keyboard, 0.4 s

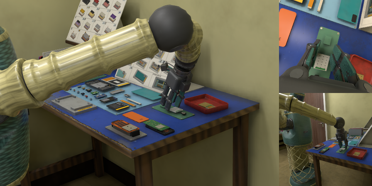R 84 607 1671, -27 89 36, 80 0 60, 37. Base. Camera 645, -2 32 95, 100 6 0

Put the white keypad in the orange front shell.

> a8 r25 s6 j1 x5
